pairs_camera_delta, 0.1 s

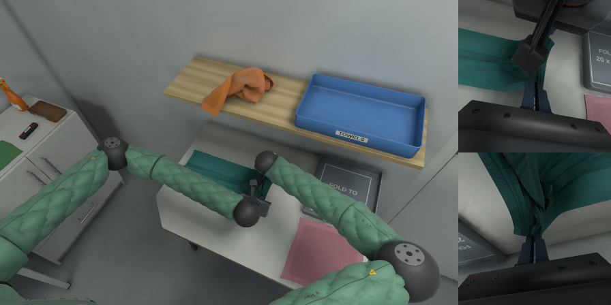R 178 73 1164, 22 17 96, -91 -32 27, 6. L 118 181 1084, 30 -7 95, 91 31 -26, 4. Base. Camera 1072, -7 -60 -79

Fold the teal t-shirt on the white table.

R: position x=-20 y=-17 z=-9 rotation rx=+1.2 ry=+0.6 rz=-0.6 grip=+1 | L: position x=-20 y=-16 z=-9 rotation rx=+1.4 ry=+0.3 rz=-0.3 grip=+2 | base forward=+0 left=+0 turn_left=+0.0
